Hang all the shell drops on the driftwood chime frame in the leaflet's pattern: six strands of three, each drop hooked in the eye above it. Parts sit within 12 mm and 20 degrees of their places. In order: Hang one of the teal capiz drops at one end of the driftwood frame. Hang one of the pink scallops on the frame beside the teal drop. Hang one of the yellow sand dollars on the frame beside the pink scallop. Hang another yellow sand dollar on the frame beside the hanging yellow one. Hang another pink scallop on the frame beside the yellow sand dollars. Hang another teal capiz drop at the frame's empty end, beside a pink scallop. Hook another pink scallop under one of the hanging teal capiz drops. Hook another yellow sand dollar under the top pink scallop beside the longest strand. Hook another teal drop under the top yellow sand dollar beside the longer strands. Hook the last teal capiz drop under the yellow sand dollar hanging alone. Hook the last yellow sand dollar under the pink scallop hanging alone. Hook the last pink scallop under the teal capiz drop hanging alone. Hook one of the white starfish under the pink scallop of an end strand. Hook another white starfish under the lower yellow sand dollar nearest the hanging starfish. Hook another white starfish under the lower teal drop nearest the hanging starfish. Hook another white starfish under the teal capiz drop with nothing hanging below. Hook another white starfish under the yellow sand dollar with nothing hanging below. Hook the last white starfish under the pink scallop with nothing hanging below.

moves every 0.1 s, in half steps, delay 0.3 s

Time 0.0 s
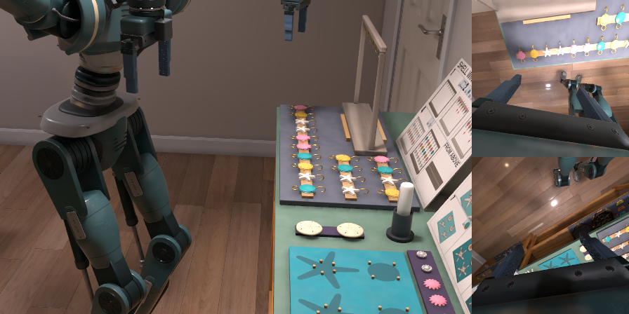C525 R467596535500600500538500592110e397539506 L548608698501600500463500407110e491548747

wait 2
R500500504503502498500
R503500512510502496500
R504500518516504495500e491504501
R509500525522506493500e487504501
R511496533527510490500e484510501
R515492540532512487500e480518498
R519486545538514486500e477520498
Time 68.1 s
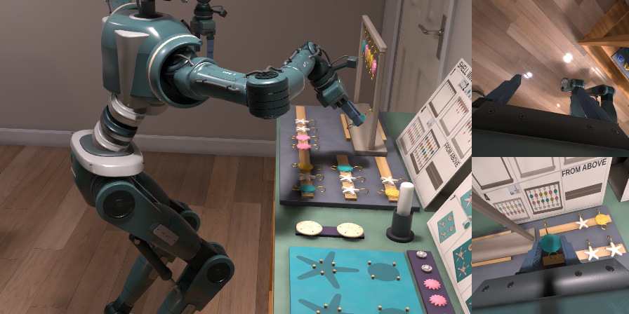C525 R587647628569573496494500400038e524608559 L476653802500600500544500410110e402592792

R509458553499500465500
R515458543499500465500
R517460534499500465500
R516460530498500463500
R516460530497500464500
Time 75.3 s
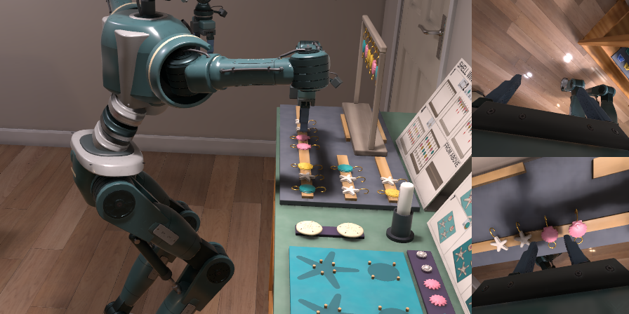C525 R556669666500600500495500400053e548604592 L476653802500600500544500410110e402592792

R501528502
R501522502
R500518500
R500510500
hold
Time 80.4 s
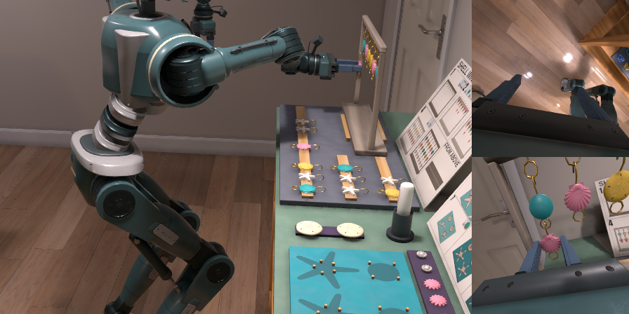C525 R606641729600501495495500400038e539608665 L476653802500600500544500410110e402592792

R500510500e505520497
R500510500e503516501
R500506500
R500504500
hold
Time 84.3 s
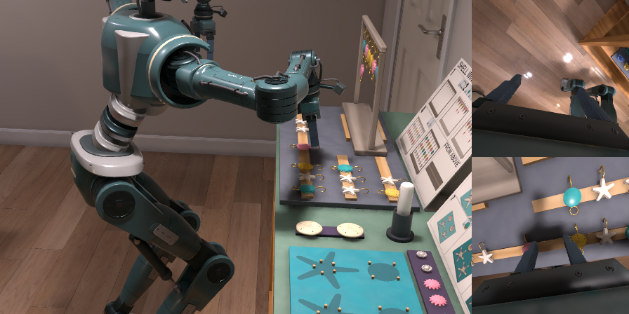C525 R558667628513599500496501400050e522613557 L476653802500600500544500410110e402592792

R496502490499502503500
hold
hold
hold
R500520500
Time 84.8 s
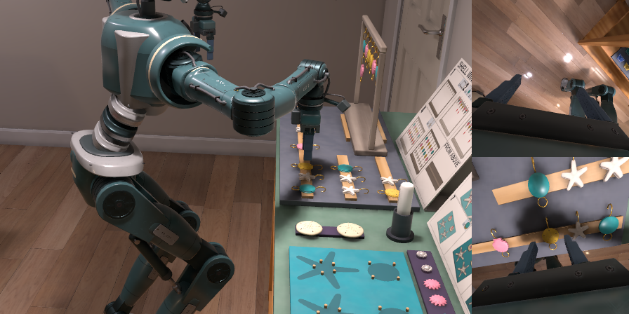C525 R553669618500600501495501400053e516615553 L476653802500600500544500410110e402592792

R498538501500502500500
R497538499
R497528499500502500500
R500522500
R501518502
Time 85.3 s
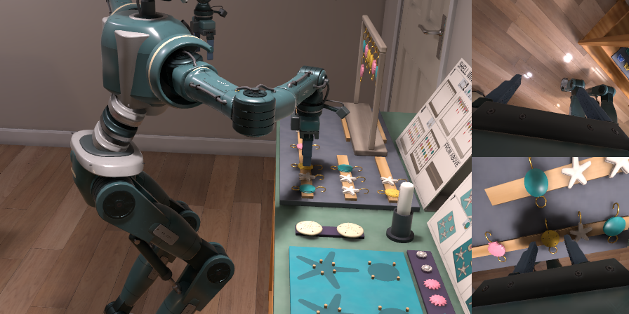C525 R553675618500600500494500400053e517616553 L476653802500600500544500410110e402592792

hold
R500504500500500500478
hold
hold
hold
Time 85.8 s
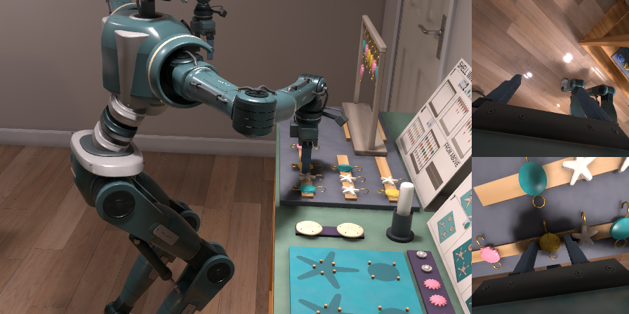C525 R553678618500600500493500400053e517616553 L476653802500600500544500410110e402592792

R500504500
hold
hold
hold
R498504501503500501493
R498504501503500501504
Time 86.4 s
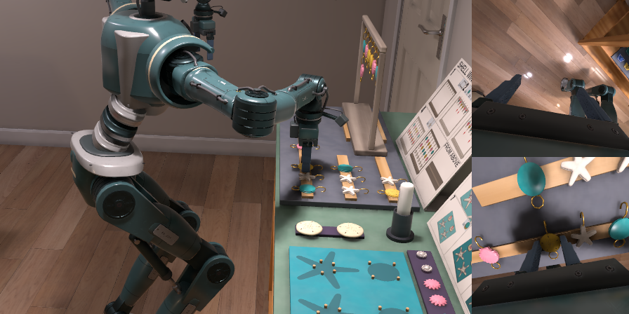C525 R553678618500600499494499400037e517616553 L476653802500600500544500410110e402592792

hold
R500504500500500500500
hold
hold
hold
R500488500500500493500
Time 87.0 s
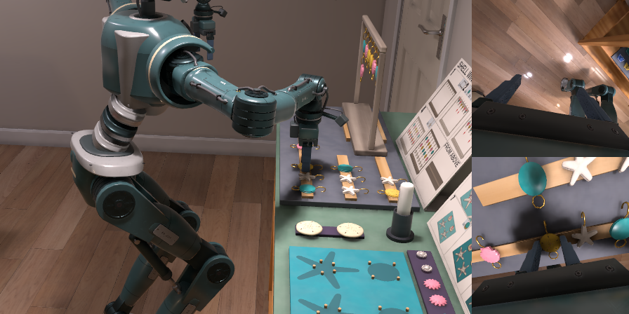C525 R553678618500600500494500400037e517616553 L476653802500600500544500410110e402592792

R501470502501500483500
R505454511500500474500
R511446526499500468500
R523456549497500464500
R533470572497500464500e566474546
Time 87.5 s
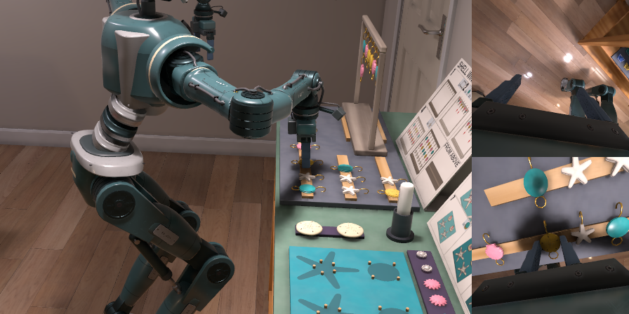C525 R554673619512599500494501400037e515616552 L476653802500600500544500410110e402592792

R539476586498500466500e583468566
R541478590499500465500e582470576
R540478588499500465500
R540476588499500465500
R541476590498500463500
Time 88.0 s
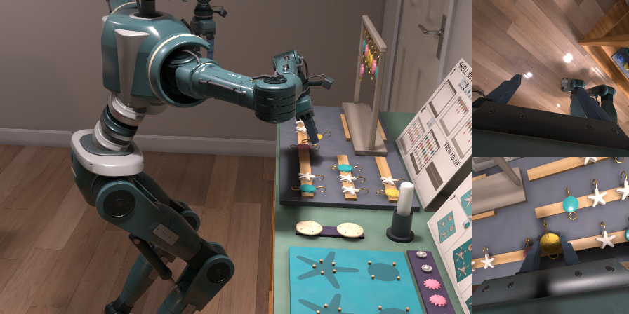C525 R563663639544590497494500400037e532610566 L476653802500600500544500410110e402592792

R541476590498500463500
R540476588498498463500
R539474586498498463500
R539474589499500465500e527488604
R539474589499500465500
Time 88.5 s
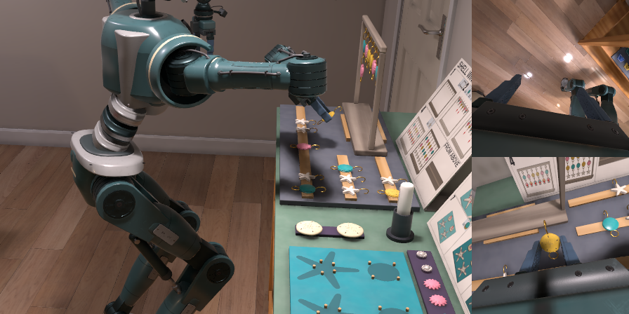C525 R575657663572569496494500400037e549606593 L476653802500600501544500410110e402592792

R539472589498500463500
R538474587497500464500
R538474587497500464500
R539472589498498463500
R537472590498498463500
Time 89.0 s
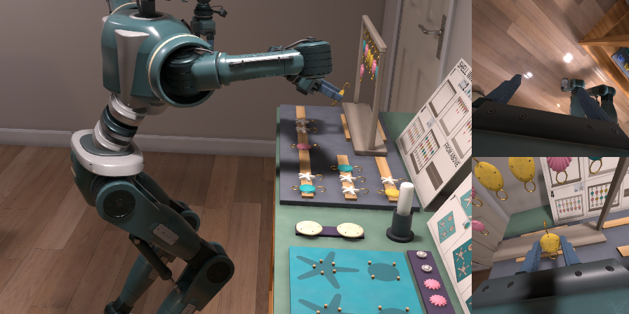C525 R585650686590543495494500400037e553604616 L476653802500600501544500410110e402592792

R537474586499500465500
R539478570499500468500
R540484553498498471500
R536492527497498480500e488506533
R528498506498500489500
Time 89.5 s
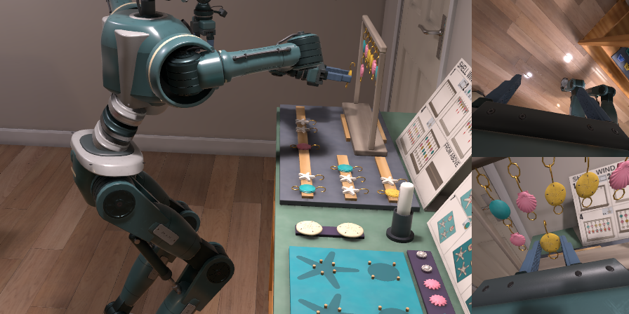C525 R595642710599510495494501400037e550606642 L476653802500600501544500410110e402592792

R517498497
R507502496
hold
hold
hold
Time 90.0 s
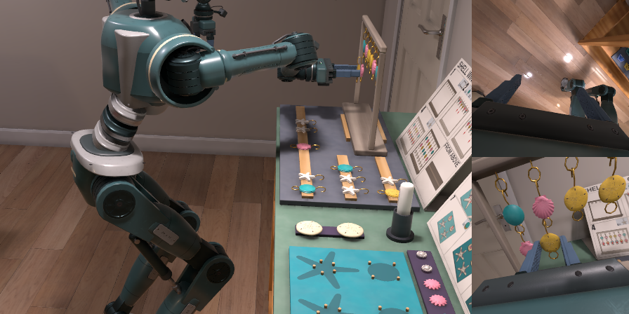C525 R602640715600497495495500400037e547608651 L476653802500600500544500410110e402592792

R508502497
R514504496
R518504496
R518502498
R514504500
R510508501
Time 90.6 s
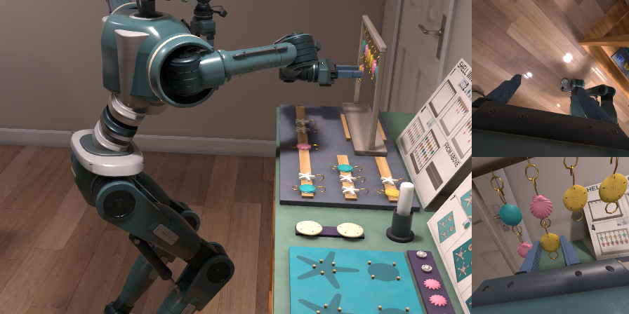C525 R604641714600497495495500400037e548609650 L476653802500600500544500410110e402592792

R504510500
R500512500
R498512501
R498508501
hold
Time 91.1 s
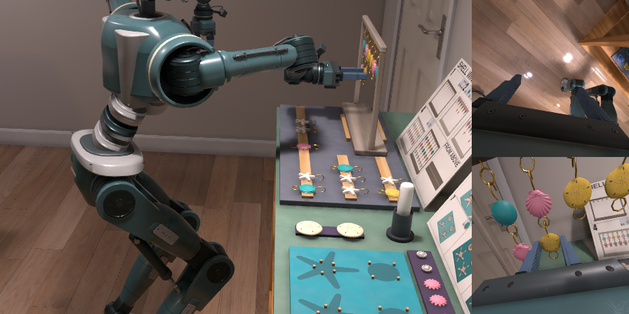C525 R607642714600497495495500400037e548610650 L476653802500600500544500410110e402592792

hold
hold
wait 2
R500502500500500500510
R500502500500500500506
R500500500
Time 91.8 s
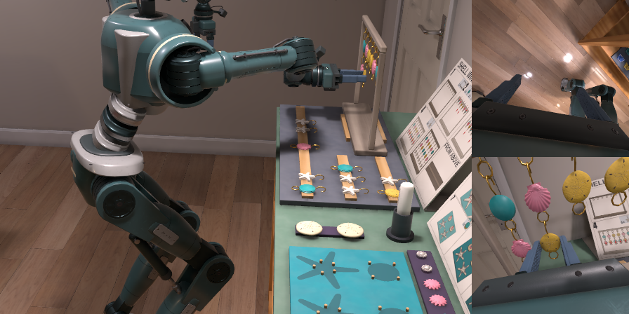C525 R607644714600497495495500400037e548611650 L476653802500600500544500410110e402592792

hold
hold
hold
R484500501501500509500
R467500497502500518500
R459502479501500525500
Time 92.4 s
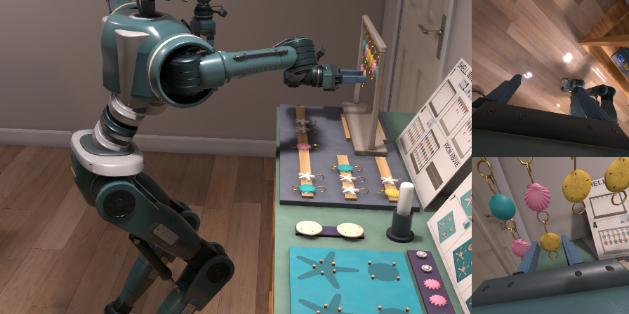C525 R607644714600497495495500400043e548611650 L476653802500600500544500410110e402592792

R457506454500500531500
R467508424499500529500
R478512403501500525500
R484514395501500525500e513478393
R486512394501500525500
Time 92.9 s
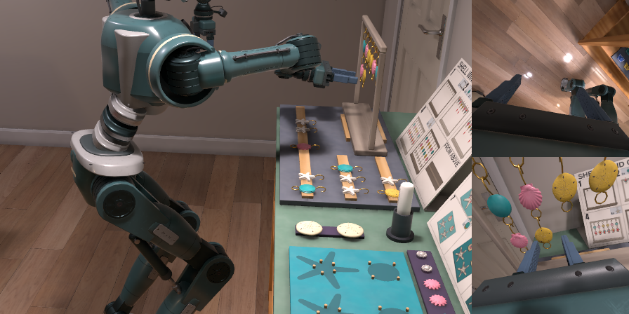C525 R598645709599515495495500400043e550607643 L476653802500600500544500410110e402592792

R486512394500500523500
R485514392500502523500
R485514392500502523500
R484512395500500523500
R483512393501500525500
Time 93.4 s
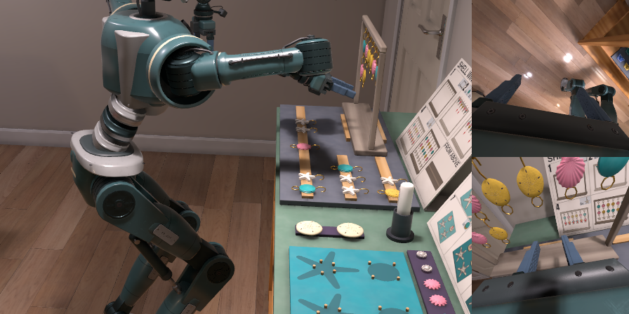C525 R593648682593538496496500400043e553603614 L476653802500600500544500410110e402592792

R482514396502502527500
R486518405500502531500e444506403
R487522419501500535503
R487524437502500537500
R489526452502500537500
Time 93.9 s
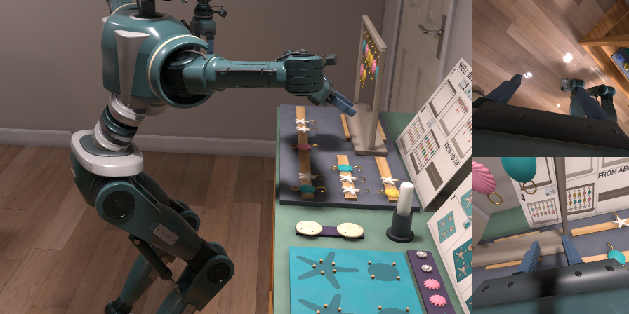C525 R587652650579561496495500400043e540604576 L476653802500600500544500410110e402592792

R492524460502500537500
R491524459502500537503
R491524459502500537500
R491524459500500538500
R491524459500500538500
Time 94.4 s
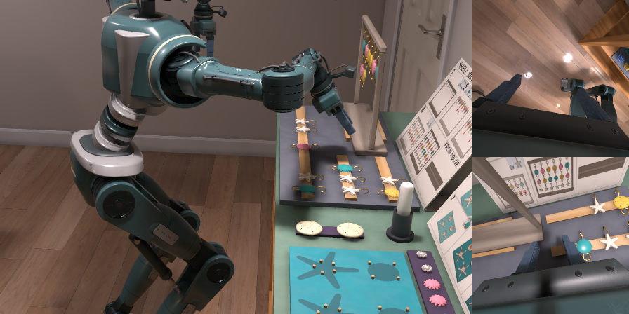C525 R584659634553585498495500400049e530608564 L476653802500600500544500410110e402592792

R492522460502500537503
R490522461502500537500
R490520461501500535500
R492516468501500528500
R493512478501500521500
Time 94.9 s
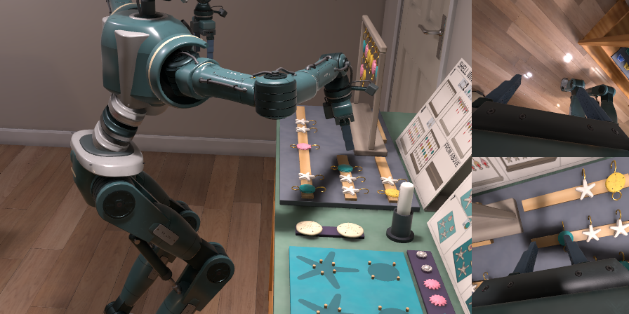C525 R581666623520598499495500400052e528609562 L476653802500600500544500410110e402592792

R498506489
R501502497499500503500
hold
hold
hold
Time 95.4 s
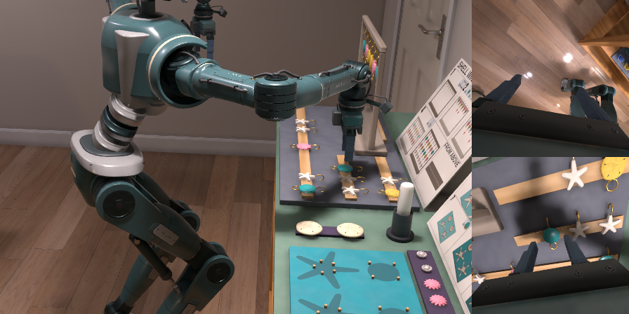C525 R579669617500600501495501400052e528610562 L476653802500600500544500410110e402592792

R498520501
R497538499
R499538498500502500500
R500528500
R500522500e501496502
R500516500
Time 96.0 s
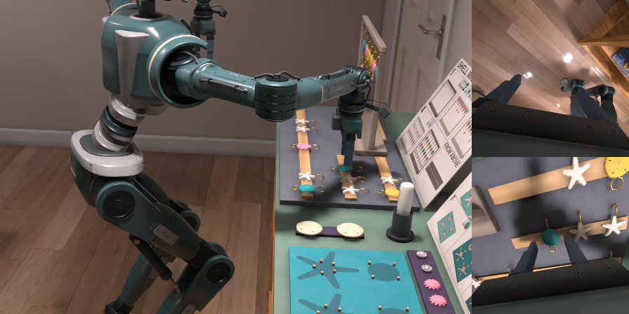C525 R579673617500600500495500400052e528611562 L476653802500600500544500410110e402592792

R500508500
hold
R500504500500500500479
hold
hold
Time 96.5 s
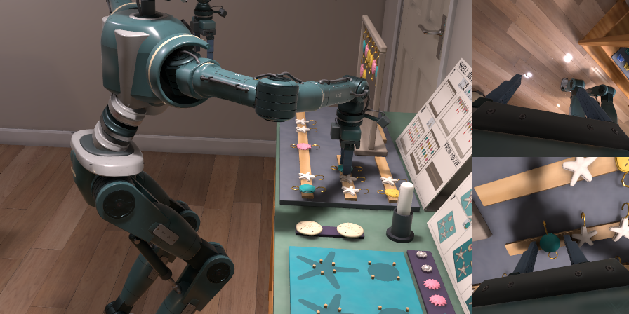C525 R579679616500600500494500400052e529611562 L476653802500600500544500410110e402592792

R500502504
hold
hold
R501486502500500493493
R501468502499500484504
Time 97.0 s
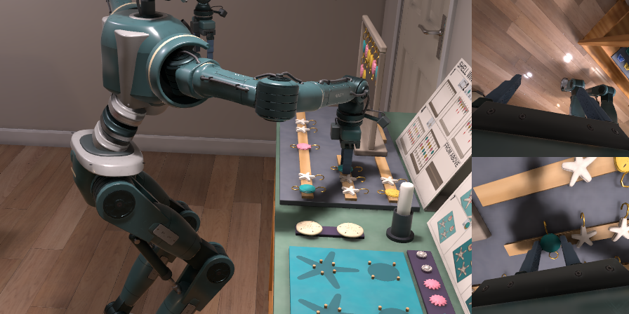C525 R579679616500600500494500400038e529611562 L476653802500600500544500410110e402592792

R500452504500500474500
R502446511499500468500
R508454524498500466500
R509468534498500466500
R511472540499500465500
